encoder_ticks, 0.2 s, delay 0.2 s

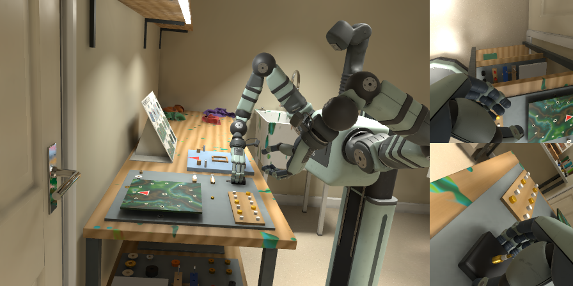R joints 142 3 -29 135 -53 -13 -92, 345 -187 30, 1 0 -100, 23 97 0, 51, tips 13 8 105, 18 71 105, 3 71 105, -11 71 102. L joints 160 72 48 95 78 -42 67, 468 341 265, 57 -79 -24, 14 -19 97, 25, tips 12 -20 105, 18 -58 105, 3 -58 106, -10 -58 102. Torso joints 622. Base. Camera 801 1103 500, -25 -94 -24, -97 24 9
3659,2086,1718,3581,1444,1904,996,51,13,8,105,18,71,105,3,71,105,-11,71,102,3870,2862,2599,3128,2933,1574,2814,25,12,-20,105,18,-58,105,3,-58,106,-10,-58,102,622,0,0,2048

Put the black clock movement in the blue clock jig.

3697,2078,1708,3589,1442,1875,1012,36,13,31,102,18,58,104,3,64,104,-11,68,102,3871,2863,2599,3129,2934,1574,2814,25,12,-21,105,18,-58,105,4,-59,105,-10,-58,102,622,0,0,2048
